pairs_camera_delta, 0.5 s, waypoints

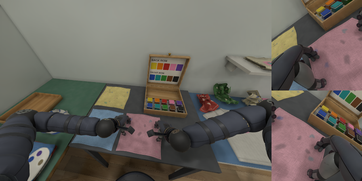R 128 253 545, -15 72 67, 12 -66 74, 59, tips 15 10 124, 24 84 125, 7 84 125, -9 40 66, -22 39 59. L -57 232 568, 15 76 63, -22 65 -73, 59, tips 15 -10 124, 24 -84 125, 7 -84 125, -10 -40 66, -22 -39 60. Base. Head 5 42. Camera 1371, 0 -74 -67

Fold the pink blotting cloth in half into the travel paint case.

R: position x=+0 y=+2 z=+2 grip=+1 thumb thumb_x=+0 thumb_y=+0 thumb_z=+0 index index_x=+0 index_y=+0 index_z=+0 middle middle_x=+0 middle_y=+0 middle_z=+0 ring ring_x=+0 ring_y=+0 ring_z=+0 little little_x=+0 little_y=+0 little_z=+0 | L: position x=+0 y=+2 z=+2 grip=-1 thumb thumb_x=+0 thumb_y=+0 thumb_z=+0 index index_x=+0 index_y=+0 index_z=+0 middle middle_x=+0 middle_y=+0 middle_z=+0 ring ring_x=+0 ring_y=-1 ring_z=-1 little little_x=+0 little_y=+0 little_z=-1 | base forward=+0 left=+0 turn_left=+0.0 | head pan=+0.1 tilt=+0.0
